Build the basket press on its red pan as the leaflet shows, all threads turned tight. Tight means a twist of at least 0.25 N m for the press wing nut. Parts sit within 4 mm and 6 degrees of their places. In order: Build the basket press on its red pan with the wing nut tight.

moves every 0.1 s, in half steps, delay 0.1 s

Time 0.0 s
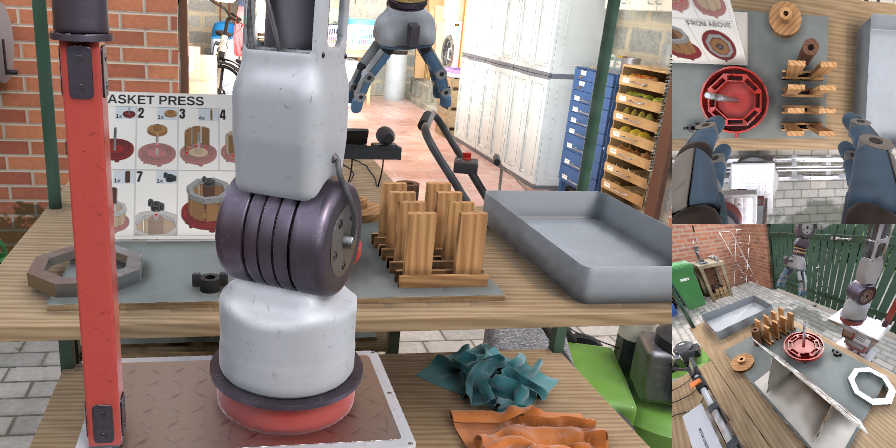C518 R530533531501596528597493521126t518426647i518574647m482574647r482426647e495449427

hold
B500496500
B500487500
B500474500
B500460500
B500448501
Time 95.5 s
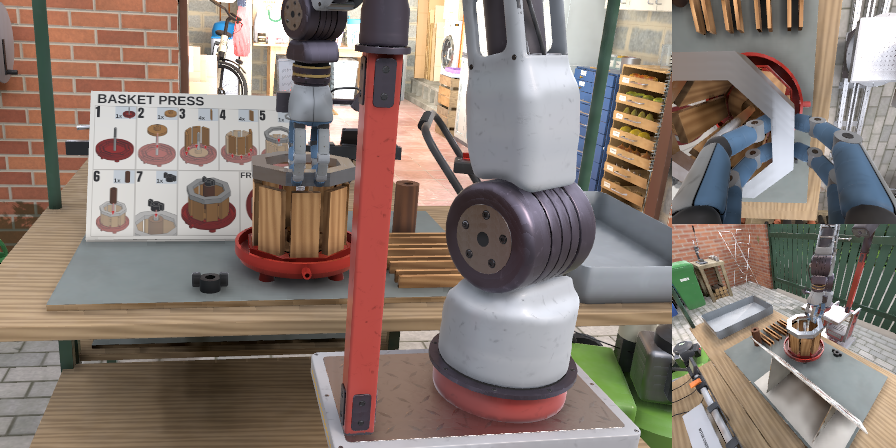C518 R494565520500600504517504402016t519484646i518516646m482515645r482483646e543452454

R498506498504498499500
R498508498504498499500
R498508498504498501500
R500510498
R502510500
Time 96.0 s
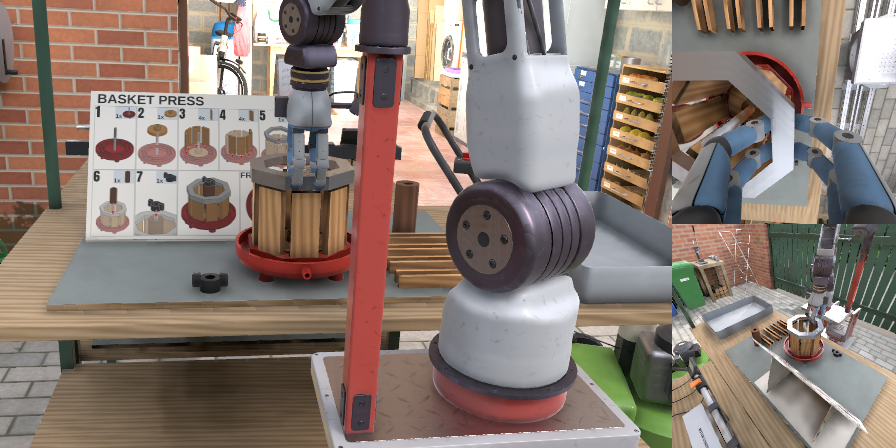C518 R493567520499600506519506402016t519484646i518516646m482515645r482483646e543452454

R500510500
R500510500
R500510500t499535479m500457473r500545467
R500510500
R500510500
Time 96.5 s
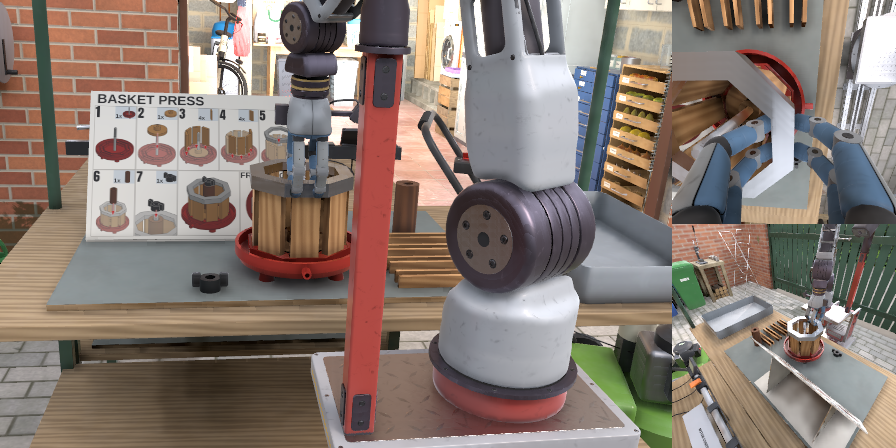C518 R493570520499600506519506402016t518484646i518516646m482516645r482483646e542452455

R500510500
R500508500
R500508500
R500506500
hold
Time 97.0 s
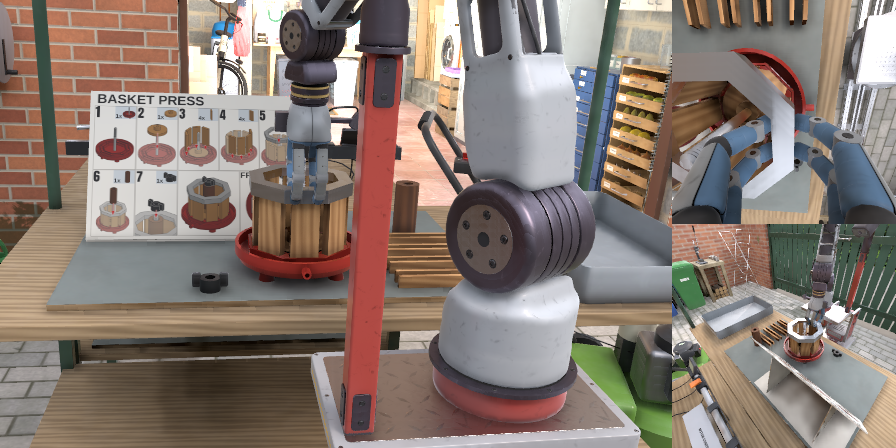C518 R493573520499600506519506402016t518484646i518516646m482516645r482483646e541452456

hold
R500500500t500528485i500464480m500466482r500537477
Rt500510497i500487496m500487496r500514495
Rt500499500i500500501m500500501r500500501
R500502500500500500500i500501500r500499500
Rt500500499m500500499
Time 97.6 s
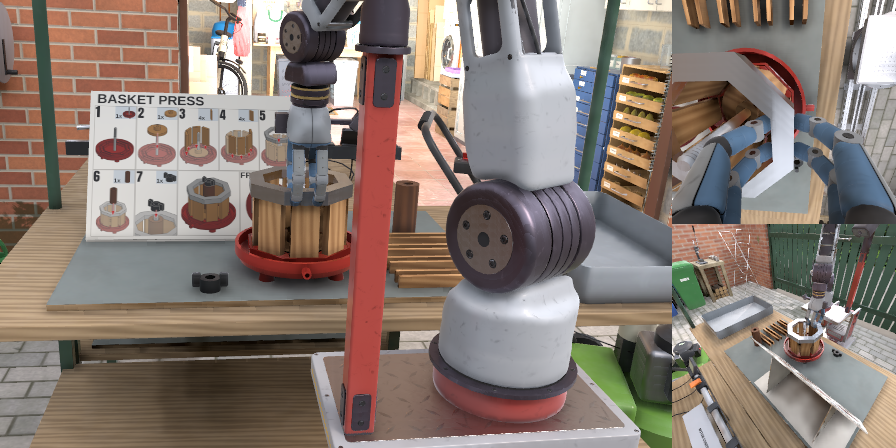C518 R493573520499600506519506402021t518481647i518518647m482517646r482481647e541452456

R500500500t500500499i500500499m500500499r500500499
R500492500t500498499i500502499m500502499r500498499
R500480502t500494500i500507500m500507500r500494500
R505462503501500496500t500490500i500511500m500512500r500490500
R511448507501498492500t500489500i500512500m500513500r500488500
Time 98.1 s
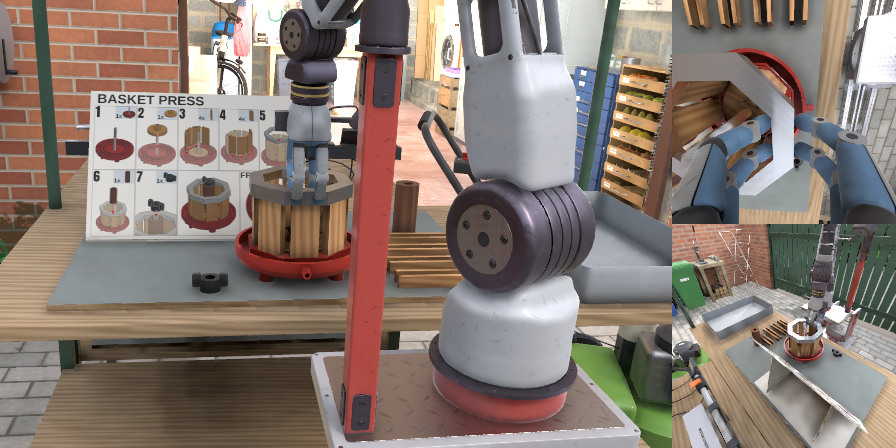C518 R494569520500600506519506402033t518475646i518524646m482524646r482475646e542452455

R529448518502498486500t500489500i500512500m500512500r500488500
R549458534503496481500t500490500i500511500m500511500r500489500
R572480551505496477500r500493500
R589500560505494475500
R601516571504494473500
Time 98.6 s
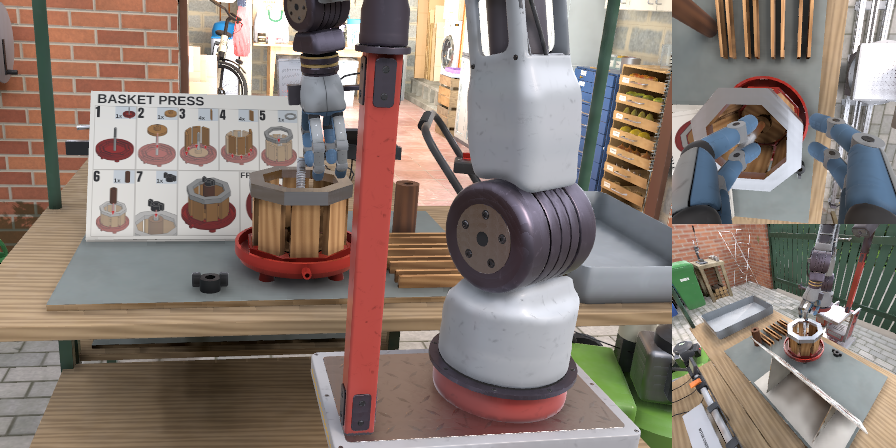C518 R505561528514599509522506403060t518462646i518538646m482538646r482462646e544452455

R603520575504494473500
R594524584504496471500
R583524591506496471500
R567524604506494471500
R552524614506494473500
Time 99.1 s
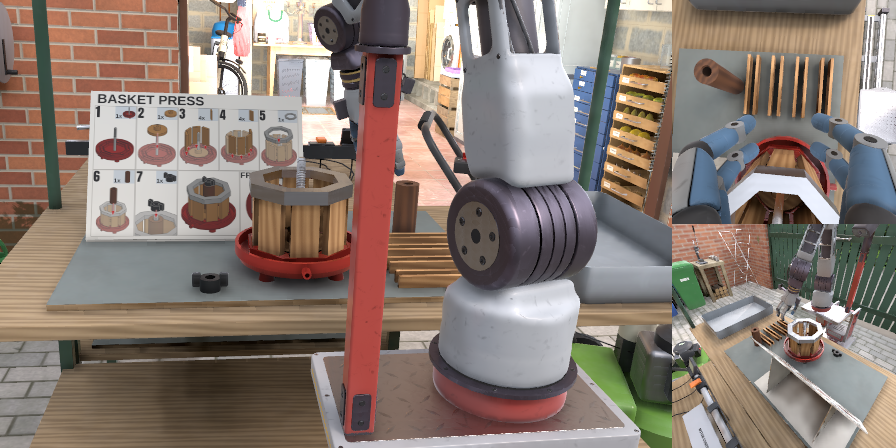C518 R529566549535593513528503404061t518461646i518539646m482539646r482461646e541456470

R541526624506494473500
R535526624506494473500
R530522613505494475500
R524520598505496479500
R518514570504496485500
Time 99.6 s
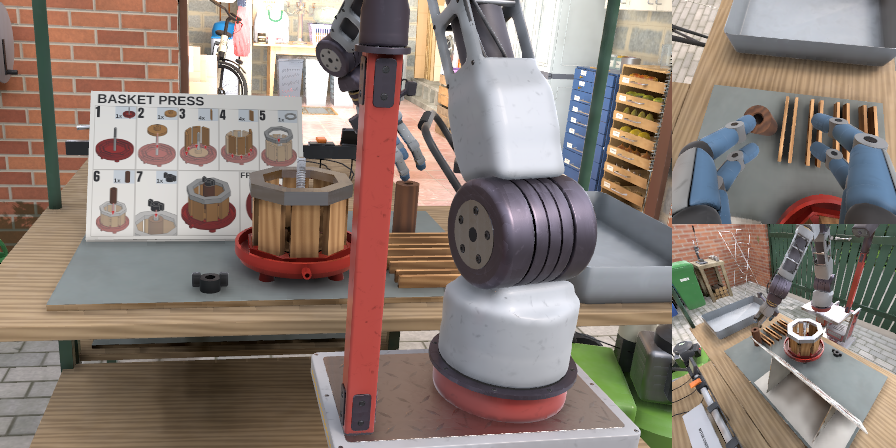C518 R541571580555582519533499406061t518461646i518539646m482539646r482461646e535469493

R510510545503498490500
R505504522
hold
hold
R500500500
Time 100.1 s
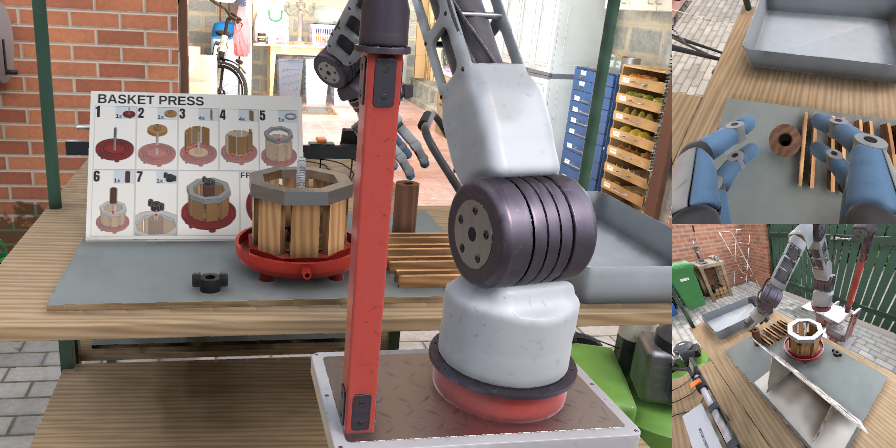C518 R542573586558579520534499406061t518461646i518539646m482539646r482461646e534473498

hold
R502502500
R504508499
R506518501
R508530503500498500500
R513534504
R513534504
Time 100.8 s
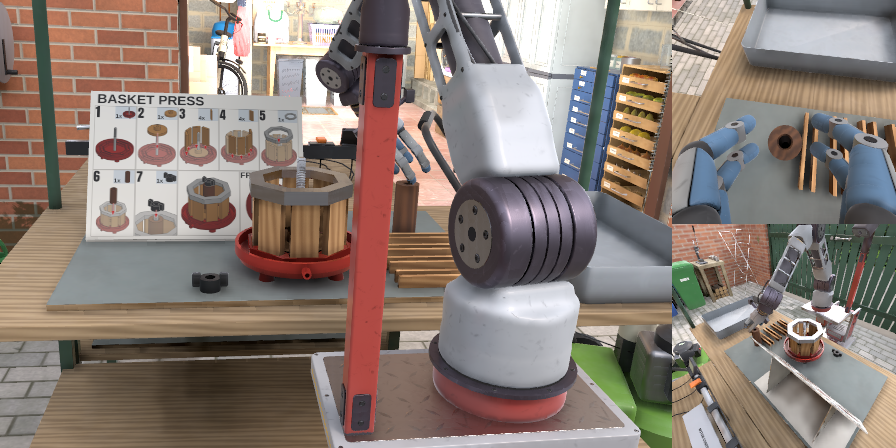C518 R544577586558579520534499406061t518461646i518539646m482539646r482461646e534474499

R509530505
R506522501
R504510499
R502504500
hold
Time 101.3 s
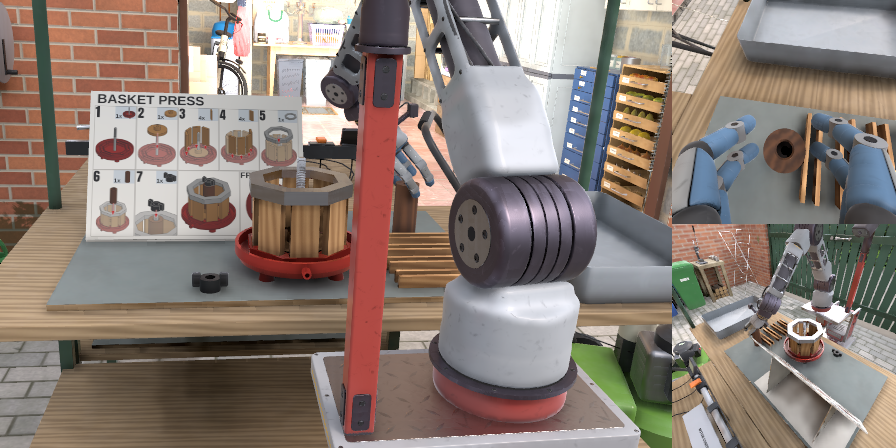C518 R546583587558579521535499406061t518461646i518539646m482539646r482461646e534476502

hold
hold
Rm500488501r500513501
Rm500485499r500516499
Rm500481496r500519496
Rm500481495r500519495
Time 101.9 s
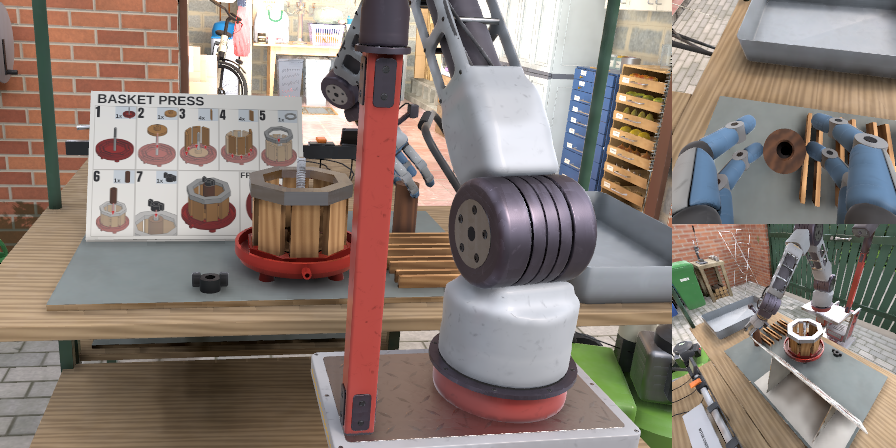C518 R546583587558579520535499406061t518461646i518539646m482530646r482471647e534476502

Rm500481495r500519495
Rm500481495r500519495
hold
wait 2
R500492500
R498482500
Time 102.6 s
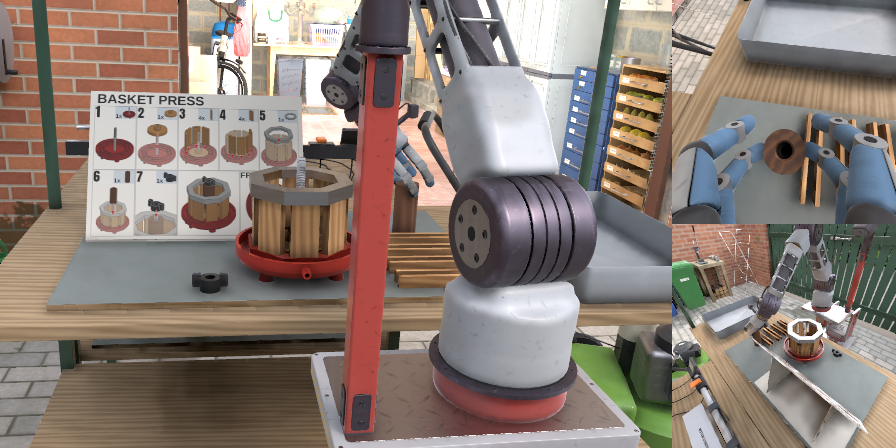C518 R546582587558579520535499406061t518461646i518539646m482529646r482471646e534476502

R498462498500498500500
R493444495500496500500
R484422484500494500500
R470410474500492500500
R456404462500488500500
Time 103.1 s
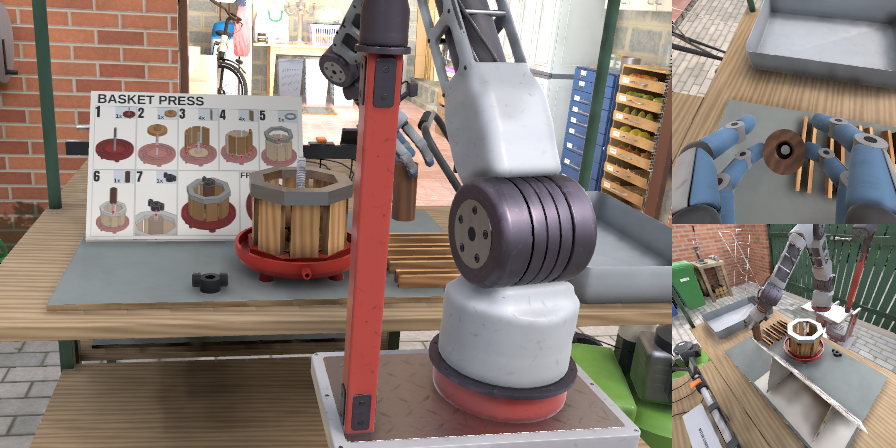C518 R542567584557579523538499408061t518461646i518539646m482529646r482471646e536469493

R447406453500488500500
R442406445500488500500
R440408444500488500500
R438410444500488500500
R436414442500488500500
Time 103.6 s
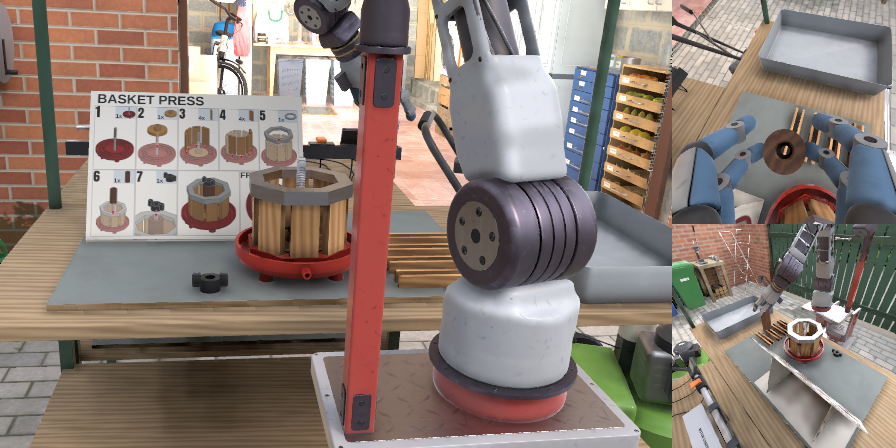C518 R526542570554579530549499413061t518461646i518539646m482529646r482471646e536459475

R431424439500488500500
R426438433498488500500
R419458428498486500500
R415472423500486500500
R415486423500488500500
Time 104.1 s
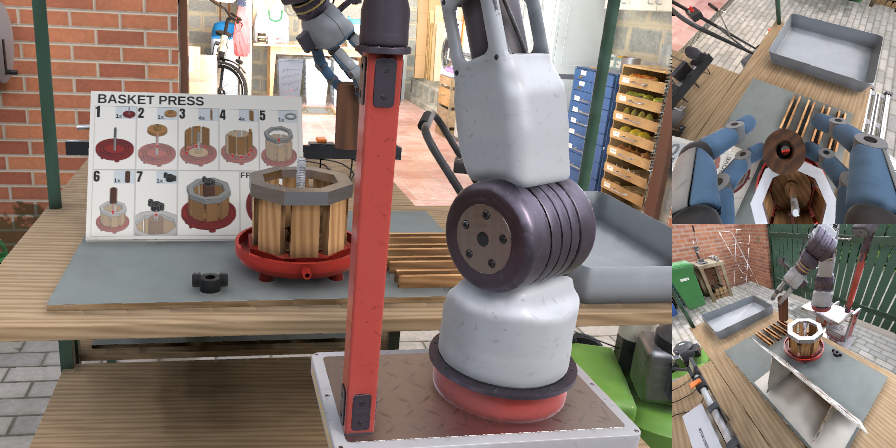C518 R506529553550578537559500420061t518461646i518539646m482529646r482471646e536455461

R419492426500490500500
R433500441498492500500
R450504456498494500500
R472510476498496500500
R486510488
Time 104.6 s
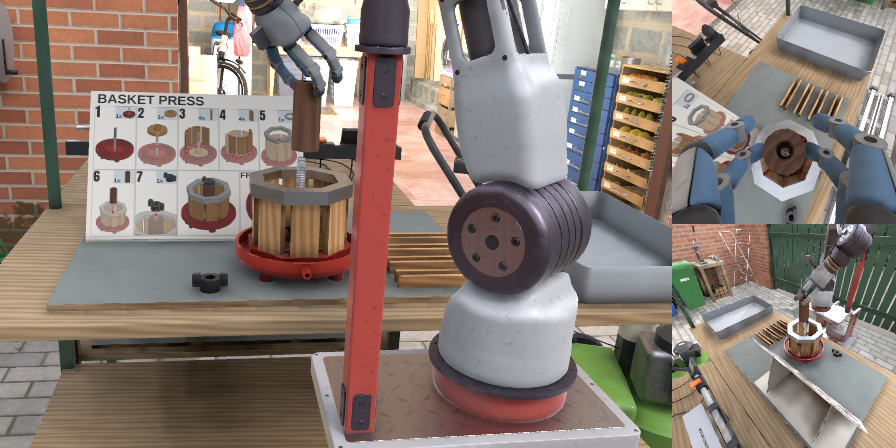C518 R493530541548578539564499423061t518461646i518539646m482529646r482471646e532454457

hold
hold
hold
R502502502500500502500
R502506502
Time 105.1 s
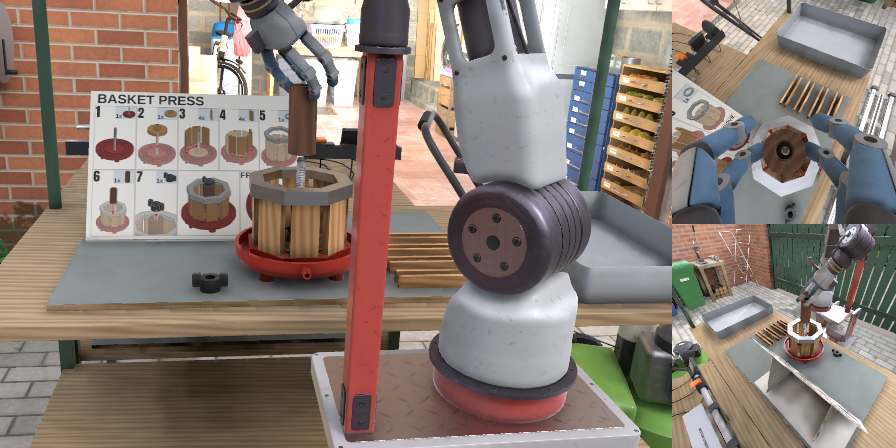C518 R493531541547579539564499423061t518461646i518539646m482529646r482471646e532454457

R502512500498498502500
R500518500498498502500
R502526500
R500538500
R500554500
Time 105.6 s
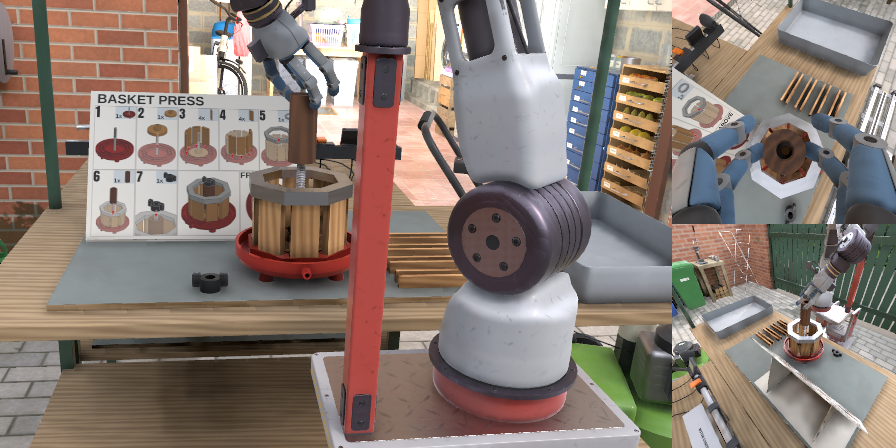C518 R493536541546580539565500424061t518461646i518539646m482529646r482471646e532455457

R500570500
R500582500
R500588500
R500582500
R500568500
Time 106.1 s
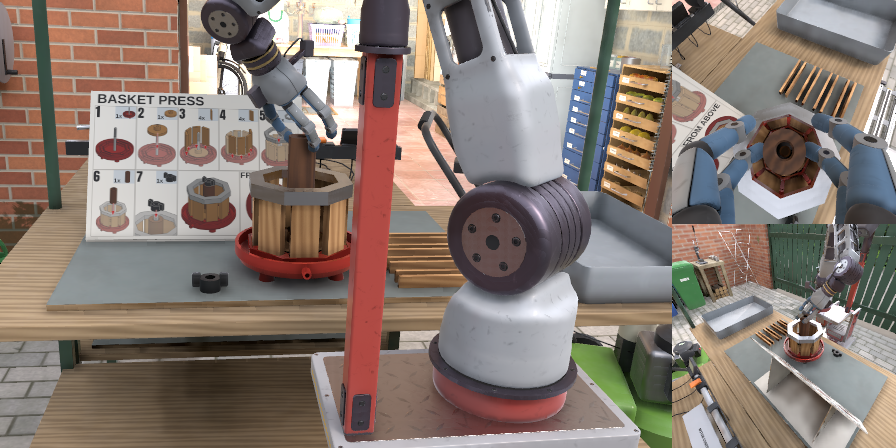C518 R493556541547580539564499424061t518461646i518539646m482529646r482471646e526458462

R498550500
R498536498
R500520500
R500512500
hold
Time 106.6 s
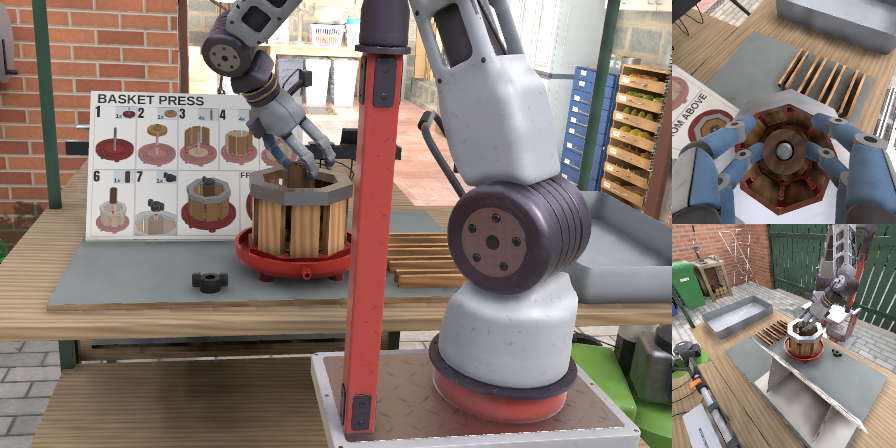C518 R493565541546580539564500424061t518461646i518539646m482529646r482471646e523460465

hold
hold
Rt500503500i500497500m500501501r500499500
Rt500505500i500495500
Rt500505500
Rt500505500i500495500
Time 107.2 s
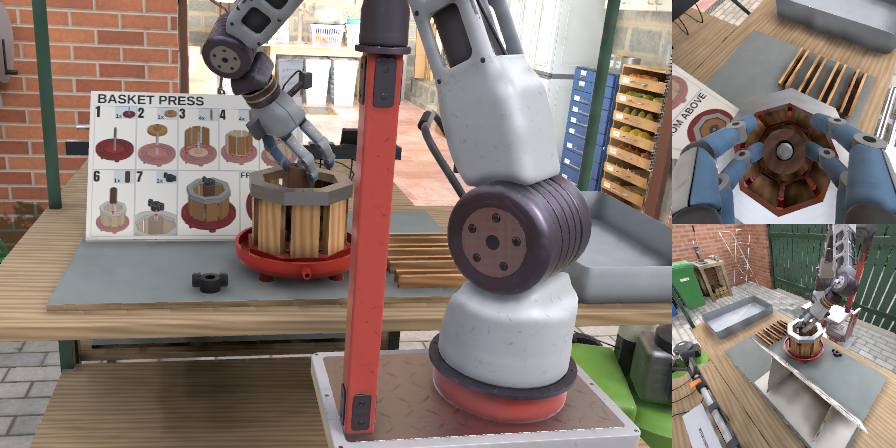C518 R493565541546580539565500424055t518465646i518536646m482531647r482469647e523460465

R498492498t500505500i500496500r500501500
R495480495t500503500i500496500m500495499r500505499
R486466488500502502500t500510498i500485497m500482496r500517496
R477458479499504504500t500517495i500475493m500472491r500528491
R459458463495508509500t500499500i500502501m500501500r500499500
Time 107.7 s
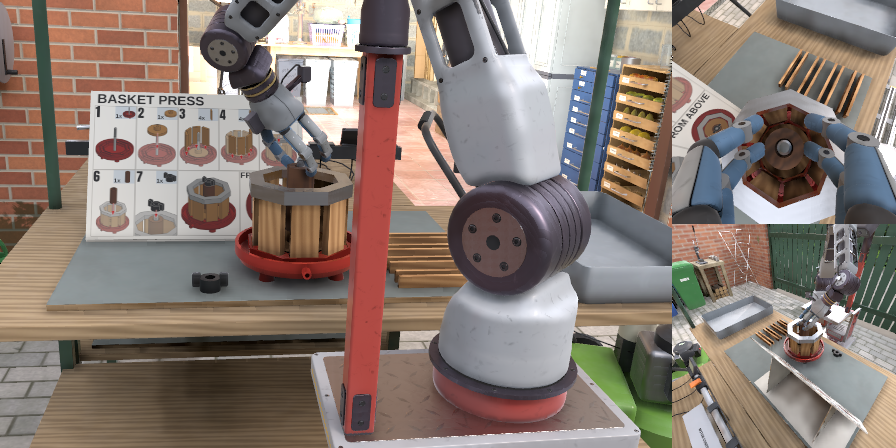C518 R491559539546580538564500423026t518478645i518520644m482521645r482479645e524458463

R442468447492512515500t500492502r500491502
R426494433489518522500
R417516425487522526500i500506501
R413538423486524528500
R417554425486526530500
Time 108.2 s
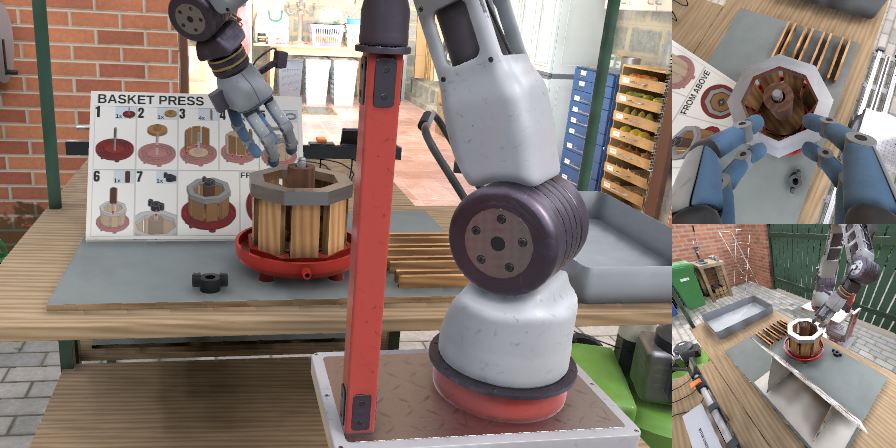C518 R472559522535590524551504414043t518470647i518530647m482530646r482470646e521459459

R424574434484526532500
R437590442484526532500
R456606460484526530500
R472614472484526530500
R486612488486524528500
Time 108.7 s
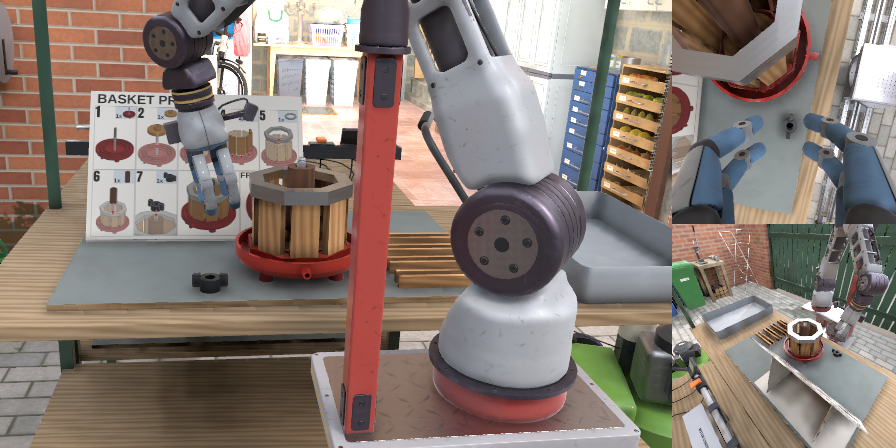C518 R458579509517598508531503405044t518470647i518530647m482530646r482470646e513463463

R497600496489520526500
R502576502493514519500
R502550502496510513500
R500522502
hold
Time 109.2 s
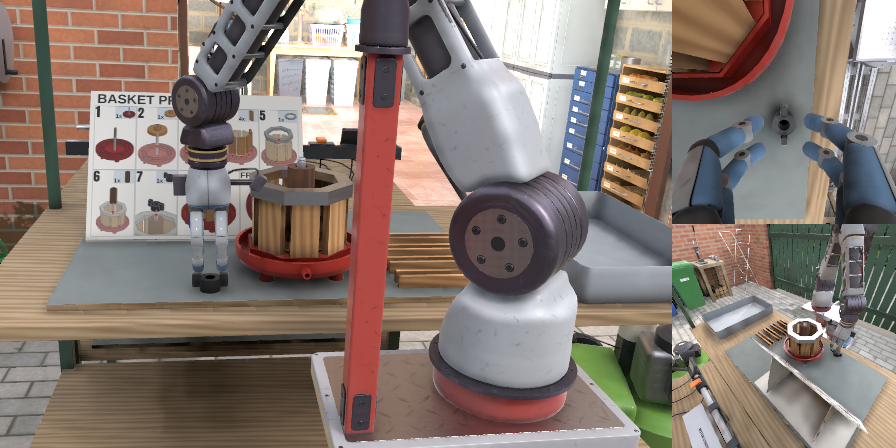C518 R457599508500600500517500401044t518470647i518530647m482530646r482470646e510467469

R502500500
hold
hold
R500506500t500503500i500497500m500497500r500503500
R500512500t500507500i500493500m500493500r500507500
R498524498498500500500t500510500i500490500m500490500r500510500
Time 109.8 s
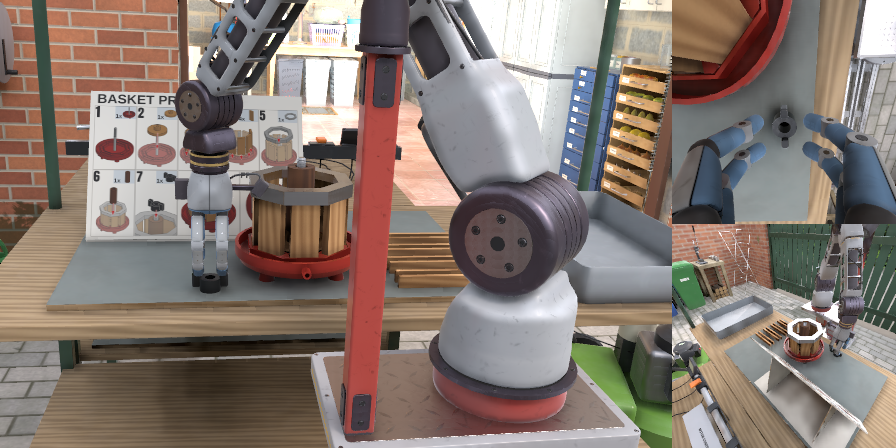C518 R457600508500600500517500401041t518472647i518529647m482529646r482471646e509467470

R498530498t500511500i500489500m500489500r500511500
R498532500t500511500i500488500m500488500r500512500
R500528500t500504498i500494498m500494498r500506498
R500518500t500515494i500478491m500479491r500522491
R500510500t500524487i500466480m500467480r500533480
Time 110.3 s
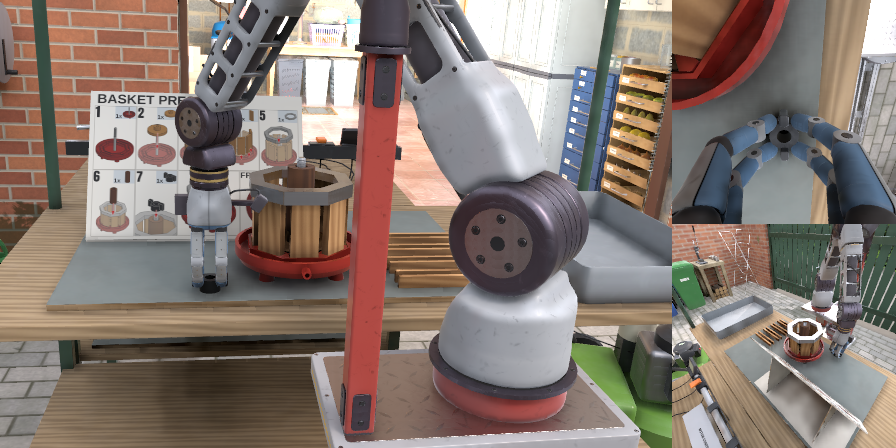C518 R457607507500600499517499401011t518486645i518513645m482513645r482487645e506470472

R500504500500502500500t500528485i500462476m500463476r500538476
R500504500t500528483i500461473m500462474r500538473
Ri500460472m500461473r500540472
Rt498527483
R502502500
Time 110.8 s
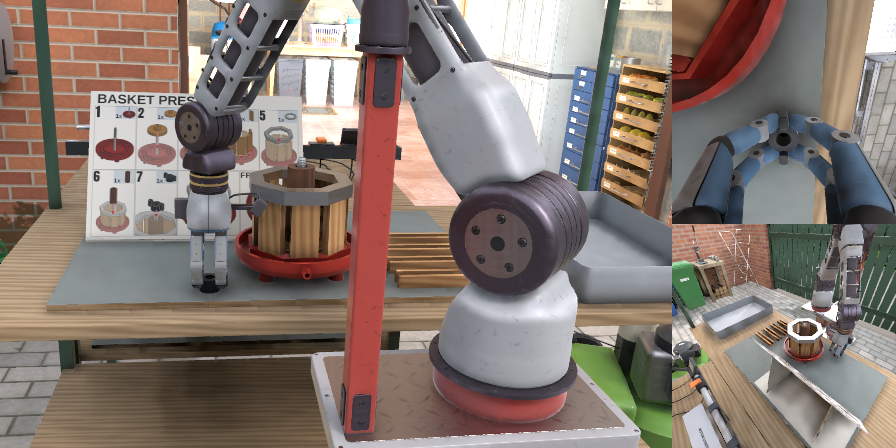C518 R456607508500600499516499401006t520490644i518512644m482511644r482488644e506470472

R502498500
R500486498
R500468498
R500440500500504500500
R505416505500508500500
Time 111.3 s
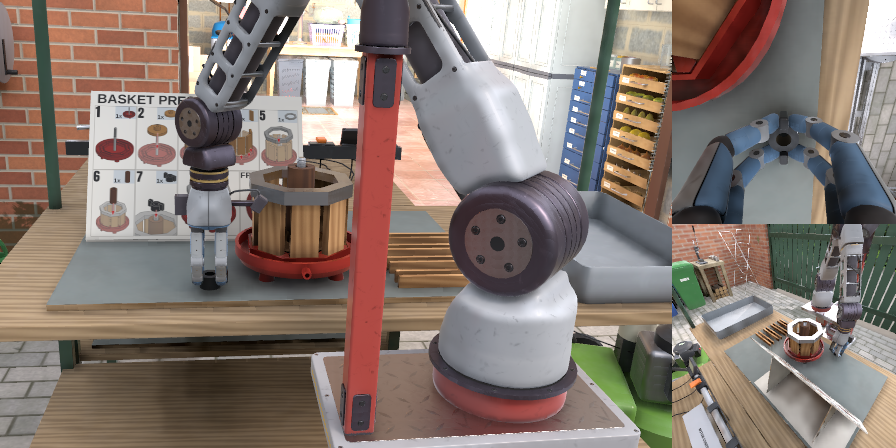C518 R457603507500600499516499401005t520490644i518512644m482511644r482488644e509468470

R512396511500512500500
R521386519500514500500
R532382530500514500500
R544384540500516498500
R553388547500516498500
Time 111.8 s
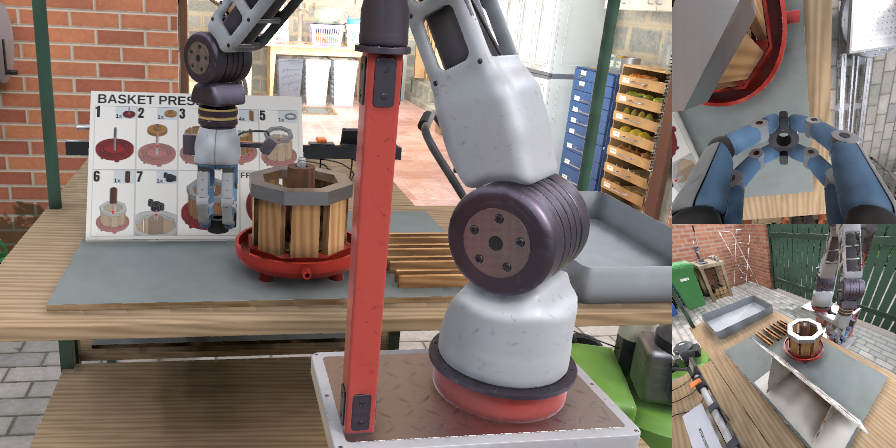C518 R463573513500600499504499400005t520490644i518512644m482511644r482488644e524458462

R558396553500516500500
R565412560500516500500
R572432565500516500500i501460471m501462473r501540471
R576460570500516498500
R576484570500514498500
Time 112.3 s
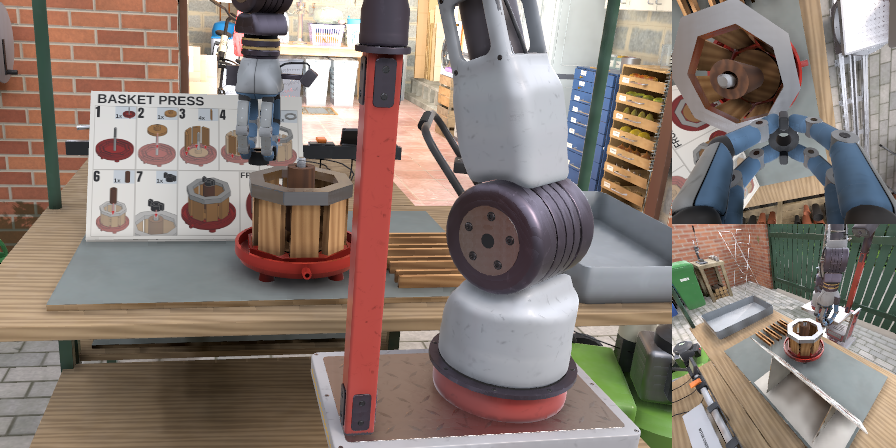C518 R478554527499600499491499400005t520490644i518512644m482511644r482488644e536454461

R565506562500512498500
R551510546500508500500
R530512526502506500500
R514510512i501460471m501462473r501540471
R503506504i501460471m501462473r501540471
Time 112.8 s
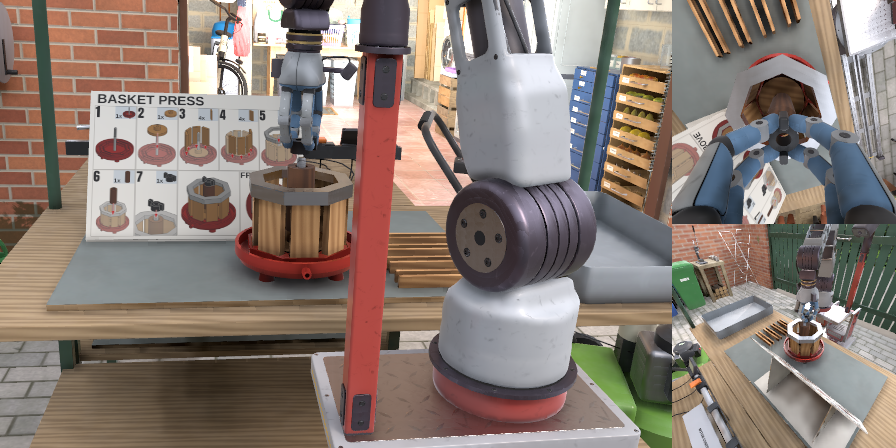C518 R491555539500600499483499402005t520490644i518512644m482511644r482488644e538455465

Ri501460471m501462473r501540471
Ri501460471m501462473r501541471
Ri501460471m501462473r501541471
Ri502460471m502462473r501541471
R500502498498500500500t497526484i502460471m502462473r502540471
R500504498i502460471m502462473r502540471
R500506500496500503500i502460471m502462473r502540471
